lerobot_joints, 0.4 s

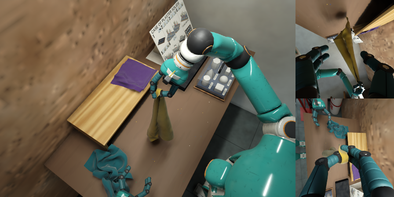R joints 114 52 -44 84 -78 97 -116, 477 -47 530, 33 43 -84, 93 -3 36, 0, tips 0 -3 143, 12 -2 144, -12 2 146. L joints 77 93 -88 114 5 38 -43, 425 181 225, 21 -93 -31, 93 9 35, 80, tips 0 49 145, 12 -48 147, -12 -48 147. Torso joints 477. Base. Camera 278 268 1121, 31 -41 -86, -83 -55 -4
{"right_j1.pos": 114.2, "right_j2.pos": 51.7, "right_j3.pos": -43.6, "right_j4.pos": 84.5, "right_j5.pos": -78.0, "right_j6.pos": 97.2, "right_j7.pos": -115.6, "right_grip.pos": 0, "right_thumb_x.pos": 0.0, "right_thumb_y.pos": -2.5, "right_thumb_z.pos": 143.1, "right_index_x.pos": 11.5, "right_index_y.pos": -2.2, "right_index_z.pos": 144.5, "right_middle_x.pos": -11.5, "right_middle_y.pos": 1.5, "right_middle_z.pos": 146.2, "left_j1.pos": 76.6, "left_j2.pos": 92.8, "left_j3.pos": -88.1, "left_j4.pos": 113.7, "left_j5.pos": 5.2, "left_j6.pos": 37.7, "left_j7.pos": -42.6, "left_grip.pos": 63, "left_thumb_x.pos": 0.0, "left_thumb_y.pos": 49.0, "left_thumb_z.pos": 145.3, "left_index_x.pos": 11.5, "left_index_y.pos": -47.9, "left_index_z.pos": 146.6, "left_middle_x.pos": -11.5, "left_middle_y.pos": -48.1, "left_middle_z.pos": 146.7, "t1.pos": 477.3, "forward.pos": 0.0, "left.pos": 0.0, "turn_left.pos": 0.0}

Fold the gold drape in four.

{"right_j1.pos": 114.7, "right_j2.pos": 52.4, "right_j3.pos": -44.0, "right_j4.pos": 84.2, "right_j5.pos": -77.1, "right_j6.pos": 96.4, "right_j7.pos": -100.3, "right_grip.pos": 0, "right_thumb_x.pos": 0.0, "right_thumb_y.pos": 16.6, "right_thumb_z.pos": 131.1, "right_index_x.pos": 11.5, "right_index_y.pos": -16.3, "right_index_z.pos": 135.7, "right_middle_x.pos": -11.5, "right_middle_y.pos": -17.7, "right_middle_z.pos": 135.6, "left_j1.pos": 76.9, "left_j2.pos": 91.7, "left_j3.pos": -88.4, "left_j4.pos": 113.4, "left_j5.pos": 4.4, "left_j6.pos": 36.8, "left_j7.pos": -41.6, "left_grip.pos": 64, "left_thumb_x.pos": 0.0, "left_thumb_y.pos": 49.1, "left_thumb_z.pos": 145.3, "left_index_x.pos": 11.5, "left_index_y.pos": -47.6, "left_index_z.pos": 146.5, "left_middle_x.pos": -11.5, "left_middle_y.pos": -48.0, "left_middle_z.pos": 146.1, "t1.pos": 477.3, "forward.pos": 0.0, "left.pos": -0.1, "turn_left.pos": 0.0}
